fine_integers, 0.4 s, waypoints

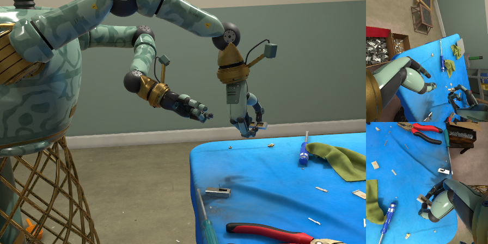R 535 -116 99, 59 33 -74, -49 -57 -65, 4, tips 14 26 91, 15 49 92, 5 37 57. L 438 -2 105, 64 -77 0, -51 -43 74, 8, tips 13 -25 104, 13 -53 105, 5 -36 62. Camera 353 -910 381, 3 95 -31, 100 -5 -5
53499,-11593,9921,-22937,9675,-5963,440,1400,2590,9058,1524,4860,9171,531,3719,5678,43810,-207,10523,16842,-278,11040,759,1286,-2469,10424,1291,-5345,10508,496,-3630,6193

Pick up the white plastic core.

52788,-10652,10205,-22157,11168,-5998,65,1402,2813,9005,1531,4636,9063,530,3728,5705,47423,-4445,10640,16855,-280,11037,771,1297,-2408,10473,1338,-5409,10490,490,-3624,6176
